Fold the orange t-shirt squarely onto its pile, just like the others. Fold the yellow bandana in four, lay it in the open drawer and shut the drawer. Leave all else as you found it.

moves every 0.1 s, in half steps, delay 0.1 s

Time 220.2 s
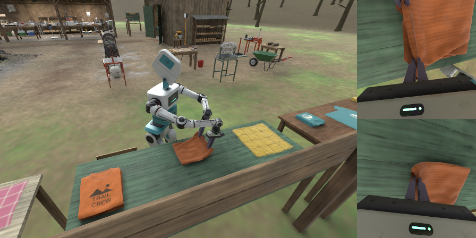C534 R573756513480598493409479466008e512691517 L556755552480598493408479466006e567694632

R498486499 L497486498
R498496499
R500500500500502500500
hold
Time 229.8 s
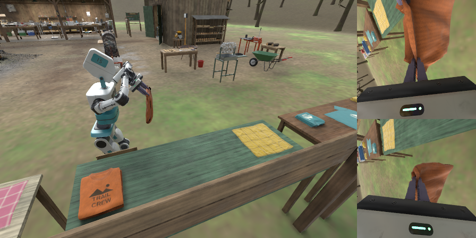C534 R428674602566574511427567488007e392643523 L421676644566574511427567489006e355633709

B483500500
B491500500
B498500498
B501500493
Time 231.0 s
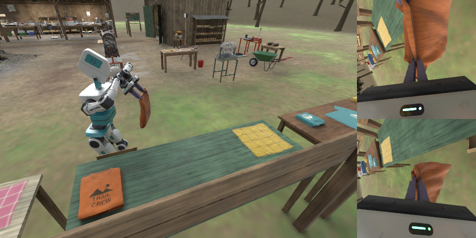C534 R419674578567574498426567502007e367643505 L420676620567574498426567503006e372633695

B499500434
B500500430
R498500499 B500500427
R501500498500502500500 L502500501500502500490 B500500424
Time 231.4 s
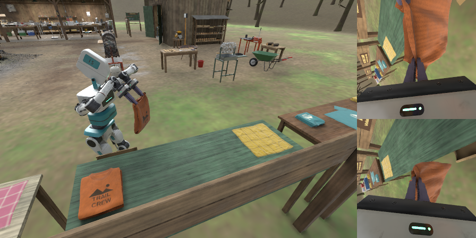C534 R410674553565574484428567518007e344643493 L421676594565574484428567519006e389633677

B500500422
B500500420
B500500419
L498498499 B500500418
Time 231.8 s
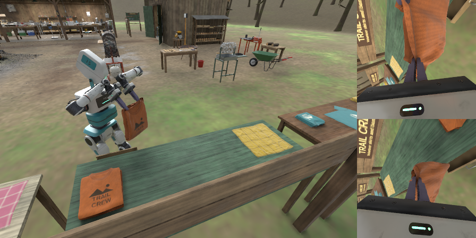C534 R395674528559574468435567535007e316643486 L415676565559574468435567536005e405633653

B500500419
B500500420
B500500422
B500500424
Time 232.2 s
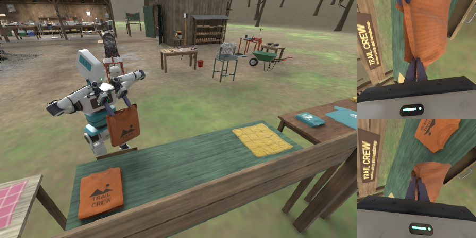C534 R373674507549574454446567550007e286643485 L401676538549574455446567551005e413633625

B500500427
B500500431
B500500436
L502500501 B500500441
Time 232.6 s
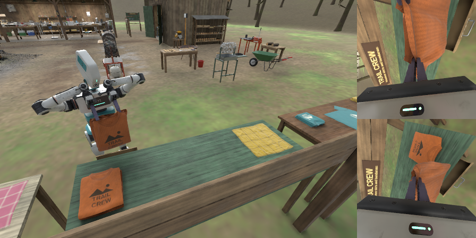C534 R349674493538574445458567561007e260643491 L384676517538574445459567562005e415633601

B500500446
B500500451
B500500457
B500500464
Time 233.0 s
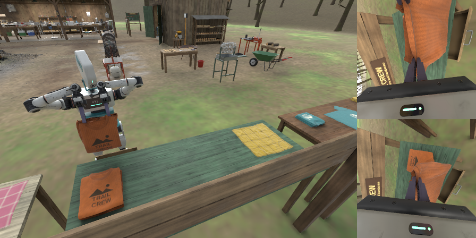C534 R331674486528574439469567567007e244643499 L369676504528574439469567568005e414633583

R502500501 L502500501 B500500472
B500500479
B500500486
R502498501 L502500501 B500500493
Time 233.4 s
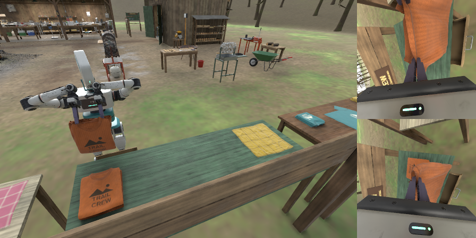C534 R321674484523574437474567570007e237643503 L361676499523574437475567570005e412633575

B505500499
B516500501
B530500500
B542500500
